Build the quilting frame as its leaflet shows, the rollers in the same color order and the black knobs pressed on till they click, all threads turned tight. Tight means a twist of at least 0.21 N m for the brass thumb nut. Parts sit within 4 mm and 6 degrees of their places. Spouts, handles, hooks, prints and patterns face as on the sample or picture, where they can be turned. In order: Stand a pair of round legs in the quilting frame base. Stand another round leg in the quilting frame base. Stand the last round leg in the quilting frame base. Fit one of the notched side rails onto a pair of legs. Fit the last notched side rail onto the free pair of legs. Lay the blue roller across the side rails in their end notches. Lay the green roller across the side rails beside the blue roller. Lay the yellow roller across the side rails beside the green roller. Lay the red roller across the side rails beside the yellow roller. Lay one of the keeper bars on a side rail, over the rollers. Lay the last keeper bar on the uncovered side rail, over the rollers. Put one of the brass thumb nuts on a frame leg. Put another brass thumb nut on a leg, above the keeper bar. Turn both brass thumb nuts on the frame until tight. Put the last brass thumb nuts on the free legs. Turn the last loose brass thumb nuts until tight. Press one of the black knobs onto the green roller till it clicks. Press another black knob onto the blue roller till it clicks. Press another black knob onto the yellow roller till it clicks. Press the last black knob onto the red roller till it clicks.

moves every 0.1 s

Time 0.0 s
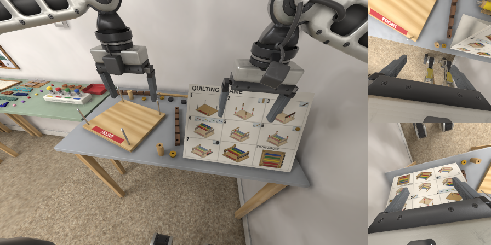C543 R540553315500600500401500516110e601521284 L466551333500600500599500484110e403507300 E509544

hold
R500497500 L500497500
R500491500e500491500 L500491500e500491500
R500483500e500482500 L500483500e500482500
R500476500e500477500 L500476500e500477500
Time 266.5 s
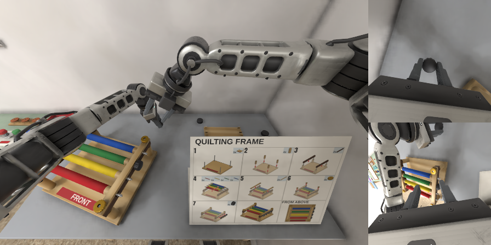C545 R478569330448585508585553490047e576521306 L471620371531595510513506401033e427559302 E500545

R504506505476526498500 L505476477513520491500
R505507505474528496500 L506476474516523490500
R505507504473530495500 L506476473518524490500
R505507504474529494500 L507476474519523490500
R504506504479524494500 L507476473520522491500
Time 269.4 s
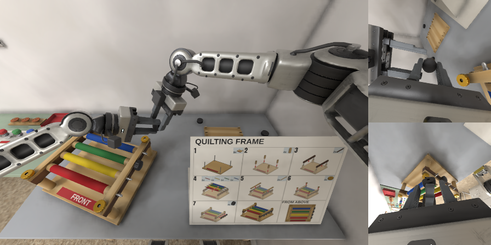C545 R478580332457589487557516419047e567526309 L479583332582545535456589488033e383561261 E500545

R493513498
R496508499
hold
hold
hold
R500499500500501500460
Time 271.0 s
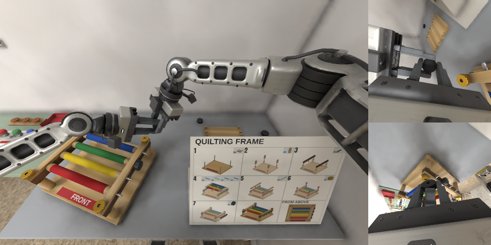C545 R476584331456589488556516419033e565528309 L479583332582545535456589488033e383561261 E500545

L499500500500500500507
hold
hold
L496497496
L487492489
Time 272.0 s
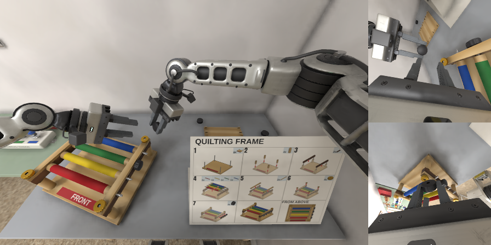C545 R476585330458590488565520426033e565528309 L457580327575558532449581471040e374546251 E500545

R498512491516467496500 L446513513479489514500
R498513490517463496500 L445513513480488514500
R499514490516461496500 L445513512482487515500
R499514490515460495500 L446513512483486516500
R498514490514460495500 L446512512483485516500
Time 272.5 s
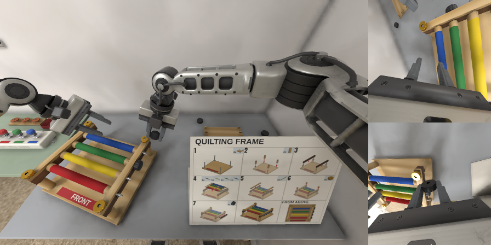C545 R475592325473596492596526491033e558529309 L428587333549585521443549434040e375545255 E500545

R498513490512459495500 L445512512484485517500
R499513490511459494500 L444511512486484518500e507500520
R498513490509459494500 L445511512487484518500
R498513489508458493500 L445511512488483518500
R498514490507458493500 L451518511491485517500
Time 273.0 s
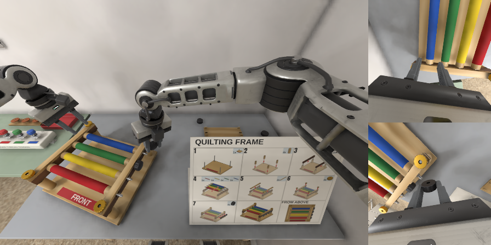C545 R474600320489599496575511565033e549530309 L398593340515599506457512410040e379546266 E500545

R498513491505459493500 L461529509494488514500
R499516492504467494500 L475536506496493510500
R499521495502479496500 L489534503
R500518498501489498500 L498523501
R500509499 L501510500
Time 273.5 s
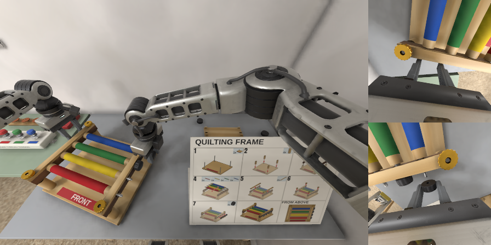C545 R473609316500600499533501594033e542534308 L386608342501600500468500405040e383551270 E500545

hold
R500500500500500500500
hold
hold
R493499502 L501500500
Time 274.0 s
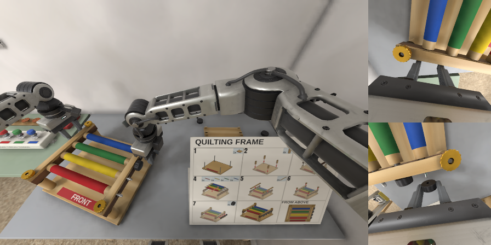C545 R473609316500600499533501595033e542534308 L387608342500600500467500405040e383551270 E500545

R487499505 L503500500
R486499505 L503500499
R489500503 L504500499
R491500502 L505500498
R492500502 L506500498
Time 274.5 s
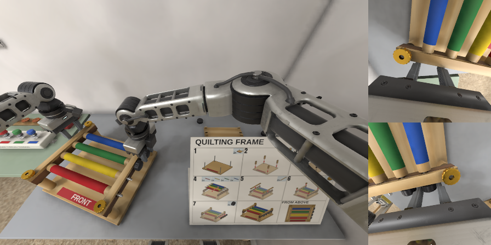C545 R467609318500600499533501594033e536535306 L388608342500600501468500405040e383551270 E500545

R493500502 L509500497499500500500
R492500502 L511500497
R492500503
hold
R491500502
hold
R492500502
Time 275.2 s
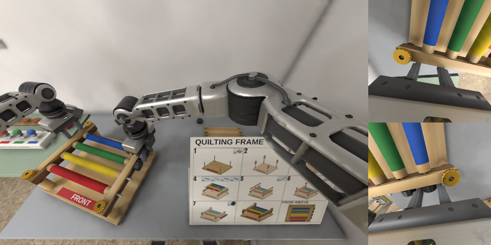C545 R467609319503600498533501594033e533535305 L388608342498600501469500405040e382551270 E500545

R496500501 L507500498
R499500499 L503500499
R500500499 L502500500
hold
hold
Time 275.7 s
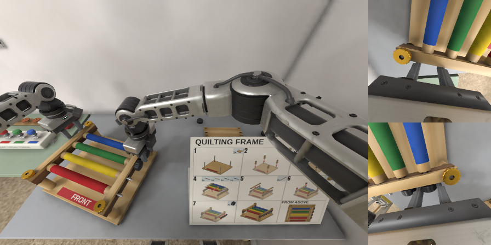C545 R467609318500600499533501595033e535535306 L388608342499600500468500405040e383551270 E500545

R500500500500500500510
R500500500500500500508
hold
hold
R501500500
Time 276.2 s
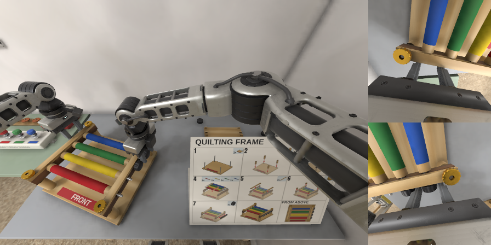C545 R467609318500600499533501595041e535535306 L388608342499600500468500405040e383551270 E500545

R505500498
R510500497
R513499496
R512499497
R507500498
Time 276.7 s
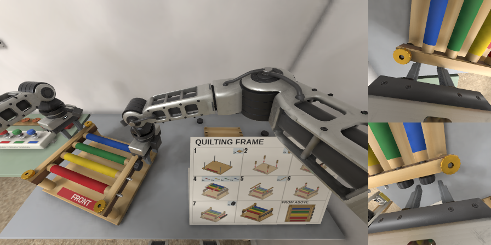C545 R472609317500600499533501595041e540534307 L388608342499600500468499405040e383551270 E500545

hold
hold
hold
R500500500500500500460
hold
hold
